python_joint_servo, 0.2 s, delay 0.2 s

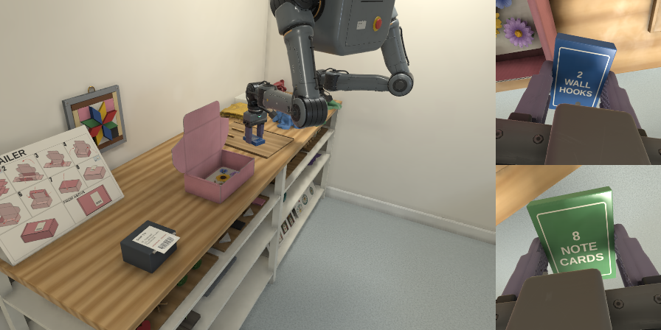R joints -31 13 -20 123 23 -90 0, 232 -196 992, 0 0 -100, 1 -100 0, 72. L joints -33 10 -14 123 6 -89 11, 231 198 991, 0 0 -100, 0 -100 0, 53. Torso joints 770. Base. Camera -759 1117 1586, 66 -59 -47, -65 -76 3
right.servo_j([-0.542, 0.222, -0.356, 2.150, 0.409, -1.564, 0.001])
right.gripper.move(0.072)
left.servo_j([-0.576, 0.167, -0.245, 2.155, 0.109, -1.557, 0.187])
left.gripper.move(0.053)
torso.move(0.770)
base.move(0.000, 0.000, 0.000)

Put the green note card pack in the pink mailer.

right.servo_j([-0.543, 0.227, -0.363, 2.151, 0.413, -1.562, 0.014])
right.gripper.move(0.062)
left.servo_j([-0.579, 0.166, -0.242, 2.157, 0.109, -1.557, 0.184])
left.gripper.move(0.043)
base.move(-0.028, 0.047, 0.065)
